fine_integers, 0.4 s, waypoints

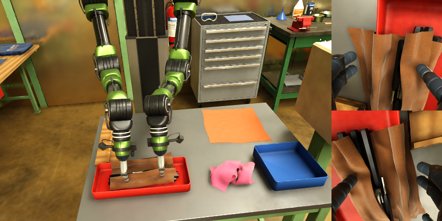R 697 -22 896, -20 0 -98, -98 -3 20, 91, tips 0 -55 146, 12 53 147, -12 53 147. L 675 100 896, -20 -2 -98, 97 10 -20, 91, tips 0 55 146, 12 -53 147, -12 -54 147. Base. Camera 1353 162 1560, -84 -4 -54, -3 100 -4
69733,-2201,89615,21420,-20854,-2185,9111,0,-5485,14559,1152,5336,14667,-1151,5335,14673,67463,10035,89594,-20101,-22206,2260,9108,0,5474,14555,1151,-5332,14675,-1152,-5354,14681,0,0,0

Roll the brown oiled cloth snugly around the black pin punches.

68847,-2349,89647,21419,-20851,-2187,9177,0,-5514,14556,1151,5375,14663,-1152,5374,14669,66532,9854,89534,-20094,-22197,2271,9166,0,5497,14553,1151,-5371,14671,-1152,-5352,14675,4,-16,0
